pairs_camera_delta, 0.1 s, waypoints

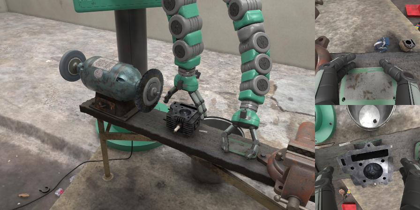R 101 14 989, 0 84 54, 78 34 -53, 126, tips 0 -86 139, 12 82 142, -12 83 142. L 272 159 886, -31 93 -18, -84 -18 51, 55, tips 0 37 146, 12 -35 147, -12 -36 147. Camera 1059, 0 -85 -53

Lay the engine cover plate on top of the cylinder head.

R: position x=+4 y=-49 z=-29 rotation rx=+0.2 ry=+0.5 rz=+0.5 grip=-1 thumb thumb_x=+0 thumb_y=+1 thumb_z=+1 index index_x=+0 index_y=+2 index_z=-1 middle middle_x=+0 middle_y=+2 middle_z=-1 | L: position x=+4 y=-8 z=+15 rotation rx=+0.1 ry=-1.0 rz=-0.8 grip=+1 thumb thumb_x=+0 thumb_y=+0 thumb_z=+0 index index_x=+0 index_y=-1 index_z=+0
